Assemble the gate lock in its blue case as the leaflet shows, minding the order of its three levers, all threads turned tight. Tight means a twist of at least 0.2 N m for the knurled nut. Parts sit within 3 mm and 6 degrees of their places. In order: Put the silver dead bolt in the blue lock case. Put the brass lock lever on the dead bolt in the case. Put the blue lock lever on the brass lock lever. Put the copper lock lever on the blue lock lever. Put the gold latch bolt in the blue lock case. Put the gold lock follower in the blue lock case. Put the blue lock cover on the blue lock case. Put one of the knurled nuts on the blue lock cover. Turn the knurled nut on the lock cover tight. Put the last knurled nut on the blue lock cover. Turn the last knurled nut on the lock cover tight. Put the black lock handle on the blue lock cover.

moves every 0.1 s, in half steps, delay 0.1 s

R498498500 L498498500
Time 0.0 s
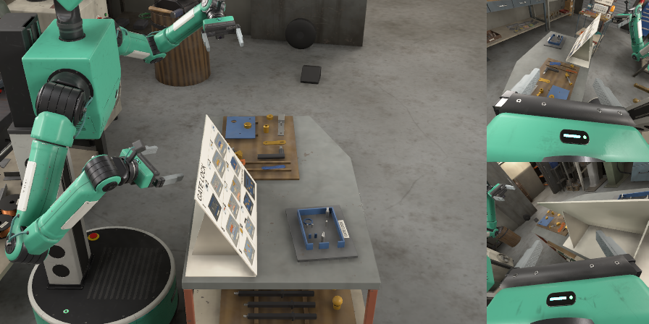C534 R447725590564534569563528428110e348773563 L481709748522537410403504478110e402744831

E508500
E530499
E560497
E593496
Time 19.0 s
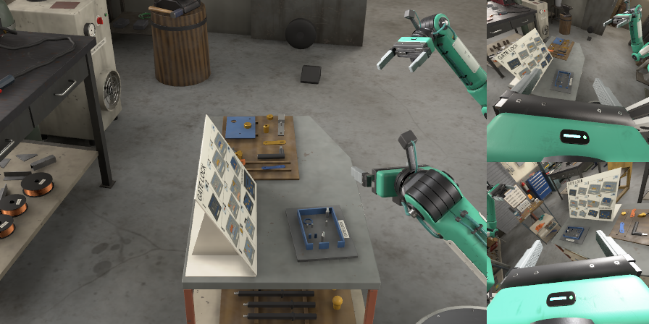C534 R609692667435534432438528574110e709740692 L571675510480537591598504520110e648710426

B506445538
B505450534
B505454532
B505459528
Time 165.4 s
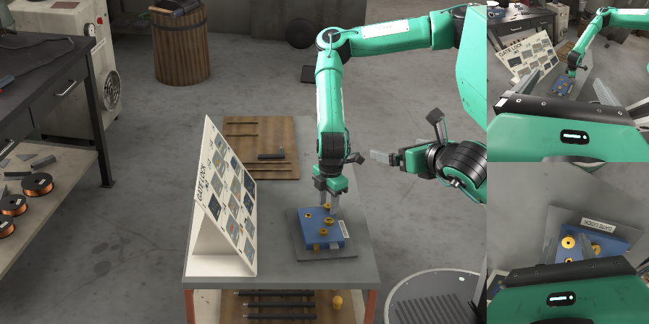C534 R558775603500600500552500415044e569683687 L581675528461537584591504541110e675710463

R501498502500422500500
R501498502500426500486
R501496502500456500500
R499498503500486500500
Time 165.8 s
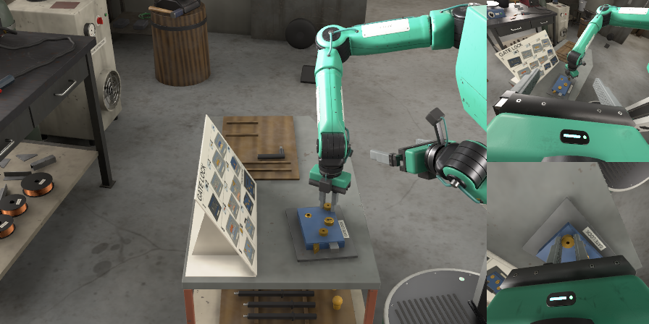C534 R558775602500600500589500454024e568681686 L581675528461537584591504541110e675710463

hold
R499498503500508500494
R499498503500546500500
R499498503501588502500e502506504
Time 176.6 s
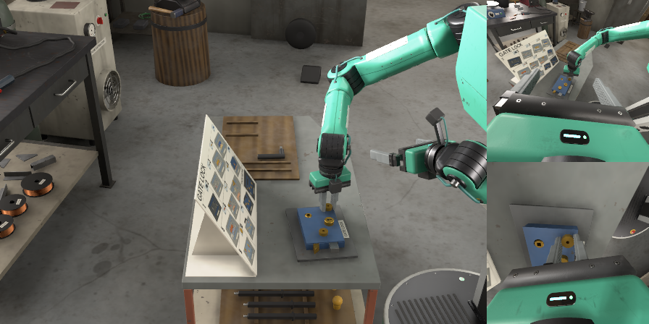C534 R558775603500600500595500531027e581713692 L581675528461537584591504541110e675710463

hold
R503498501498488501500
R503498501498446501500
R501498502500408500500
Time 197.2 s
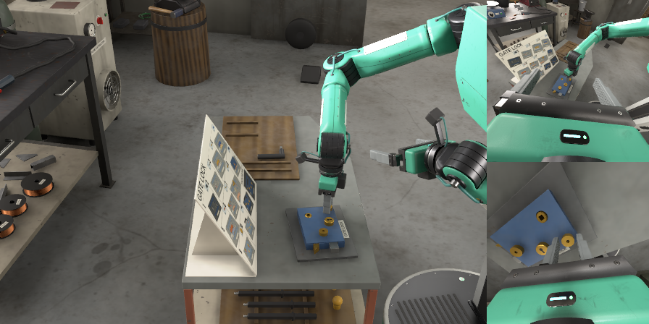C534 R558775603500600500530500595034e577705693 L581675528461537584591504541110e675710463

R469452569510526502540
R456464595522538505540
R449480610536546505531
R446490613547552510500
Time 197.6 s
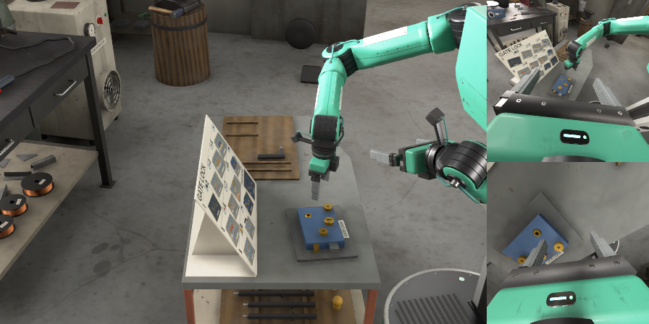C534 R552764616499600509547493588099e576699700 L581675528461537584591504541110e675710463

R447494611554552516500
R450496607558550523500e478460469
R452500606561548528500e469436455
R448498608559546534500e469426451
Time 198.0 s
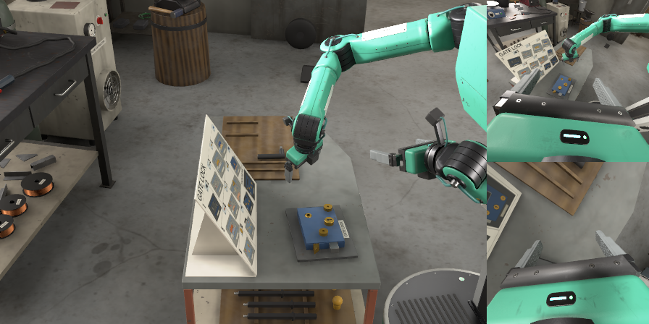C534 R540763640499589546578472555109e574692699 L581675528461537584591504541110e675710463

R446498611556542537500e477448449
R445502614551536540500e491486464
R448510612542530540500e500514482
R455528600528524535500
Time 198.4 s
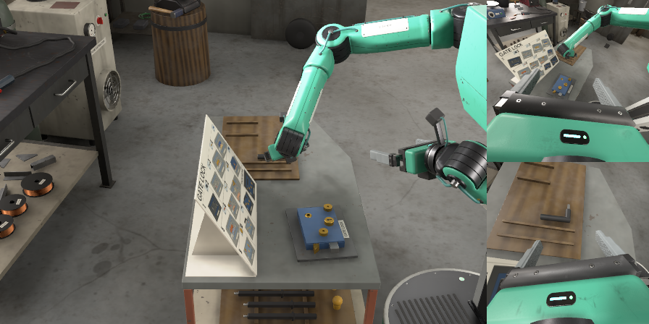C534 R529763664500562578597481515109e569682691 L581675528461537584591504541110e676710463

R463538583516516528500
R477542549506508517500
R494538519
R500524504
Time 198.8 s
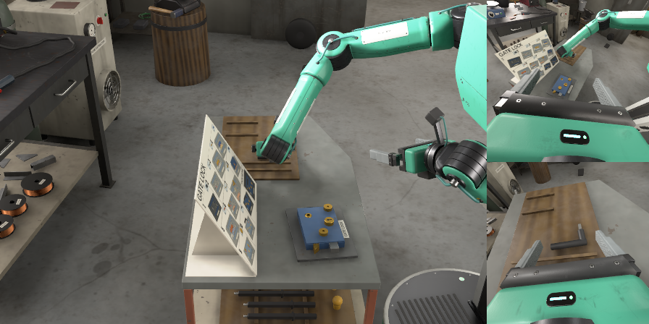C534 R520771681500550586600500500109e571688690 L581675528461537584591504541110e676710463

hold
hold
hold
R499514512
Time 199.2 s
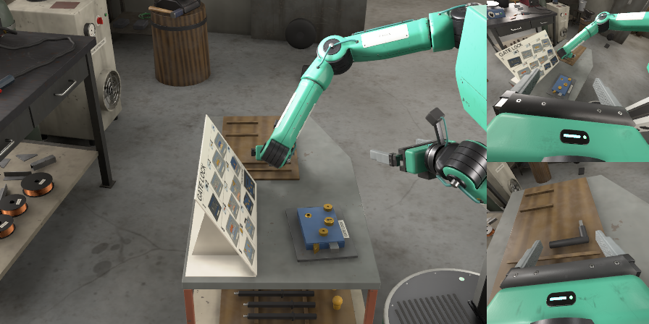C534 R520774682500550586600500500109e571690689 L581675528461537584591504541110e676710463

R499530521
R502532521
R502524517
R500512509
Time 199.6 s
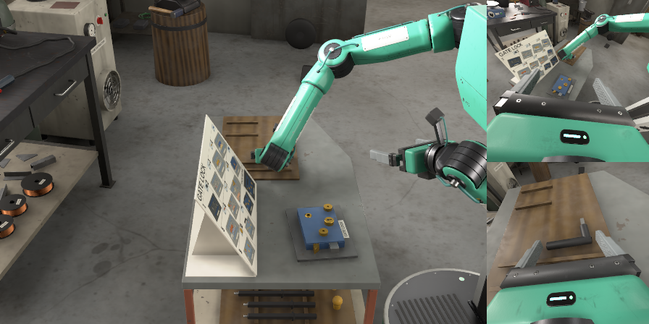C534 R520779685500550587600500500109e572693689 L581675528461537584591504541110e676710463

R502504504
hold
R503498501500500500472
hold
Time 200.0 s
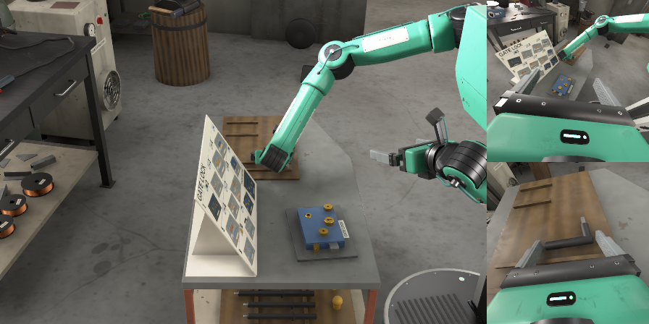C534 R520781686500550587600500501107e572695689 L581675528461537584591504541110e676710463

hold
hold
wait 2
R501476502
R503452496499500498500
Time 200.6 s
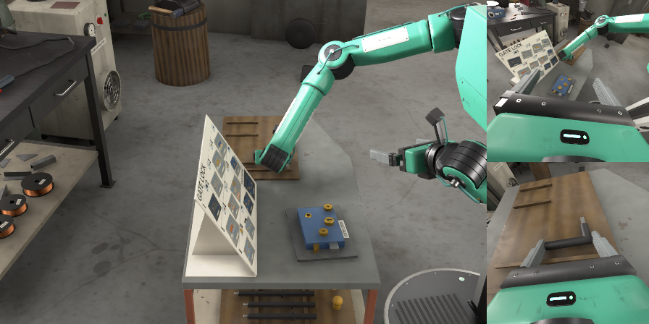C534 R520780686500550587600500501093e572695689 L581675528461537584591504541110e676710463

R512440465497494488500
R519438430494488474500
R525446401484482459500
R529458386474478446500
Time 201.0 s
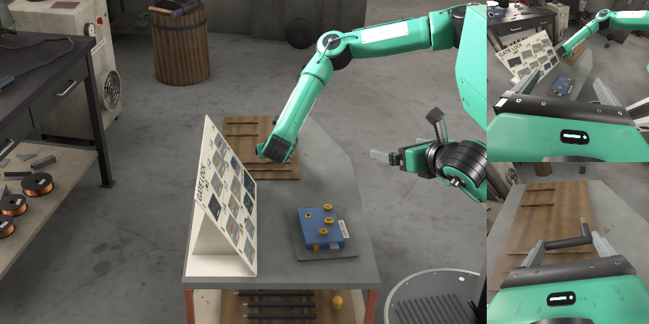C534 R522768675501554584599486508093e570687690 L581675528461537584591504541110e676710463

R530468385464474440500e489472459
R531474387454472438500e490464461
R530476389448468439500e492476470
R528478393443468443500
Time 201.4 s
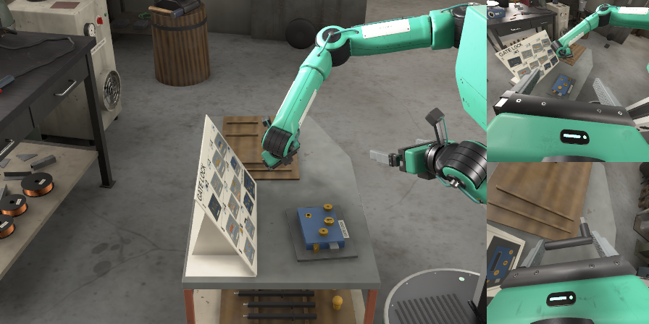C534 R529761649514573566579451537093e568680682 L581675528461537584591504541110e675710463

R527480396440466447500
R527478396438464450500
R528480395438462455500
R528480390436460460500
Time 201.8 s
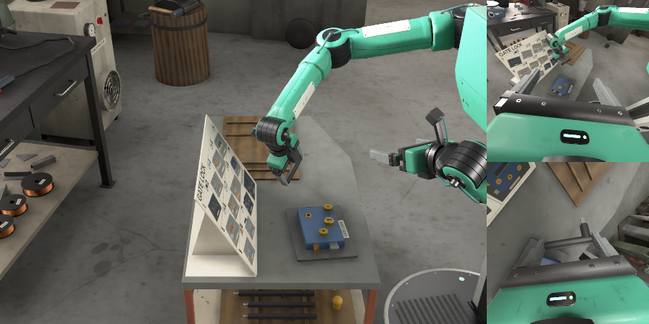C534 R534757625533587536543452577093e567680679 L581675528461537584591504541110e675710463

R530482380435458467500
R533486377439458472500
R531500382450460480500
R528518397463468489500
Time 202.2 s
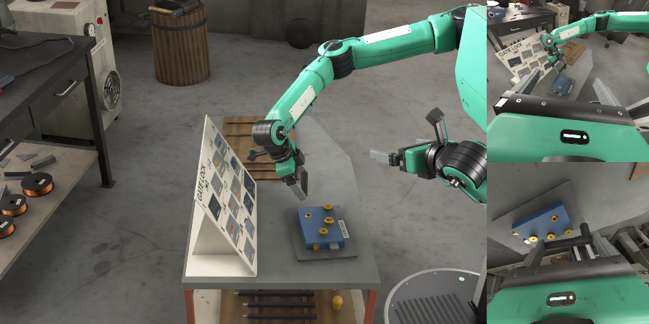C534 R540753599548588508505488599093e568686670 L581675528461537584591504541110e675710463

R518532438480482496500
R507538479
R501526502498500501500
hold
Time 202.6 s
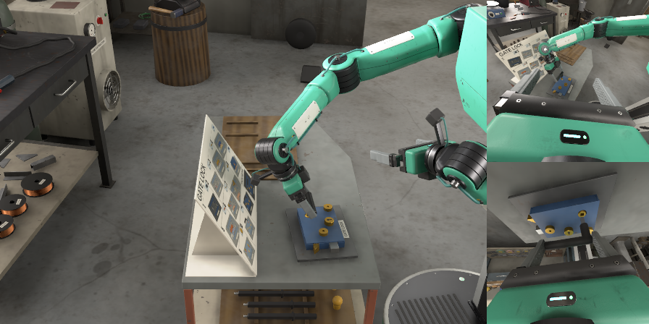C534 R543760587550587503493500600093e571691658 L581675528461537584591504541110e675710463

hold
hold
R503498501
R504502503
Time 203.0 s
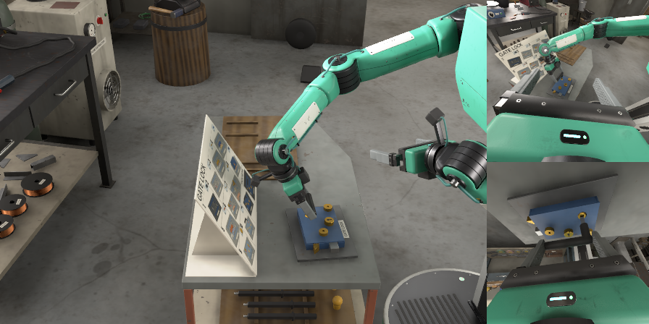C534 R543761587550587503493501600093e571692658 L581675528461537584591504541110e675710463

R507506505503500501500
R507506505
R504504503
hold
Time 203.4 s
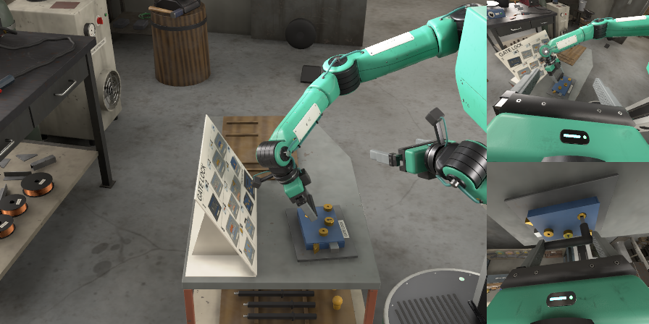C534 R544763588549587504493499600093e572692658 L581675528461537584591504541110e675710463

R502502504
R502506504
R502508504
R503508501
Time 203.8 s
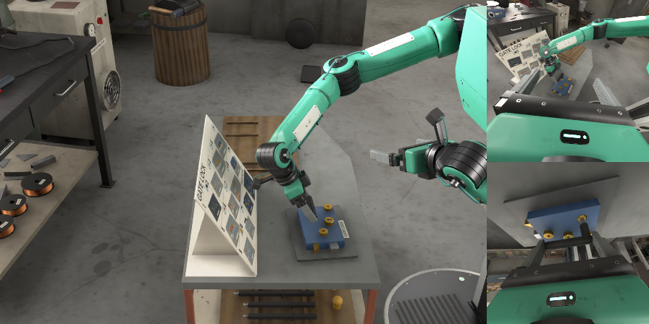C534 R544764588549587504493499600093e572693657 L581675528461537584591504541110e675710463

R503508501
R504508503
R504508503
R502508504
